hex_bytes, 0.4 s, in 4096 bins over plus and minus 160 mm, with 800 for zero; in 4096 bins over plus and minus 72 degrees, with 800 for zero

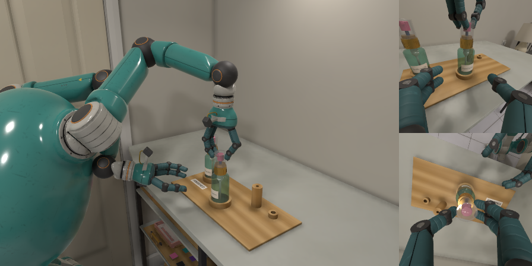R 59 354 811, -3 100 1, -80 -3 60, 28, tips 0 -22 144, 12 23 146, -12 23 146. L -60 438 808, 97 23 4, 4 1 -100, 83, tips 0 51 146, 12 -49 146, -12 -50 146. Camera 533, 0 33 94, 100 1 0

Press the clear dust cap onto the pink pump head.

7FF7ED829800800800E6880080080080080080080080080080080080080080080056E800800800800800800800800800
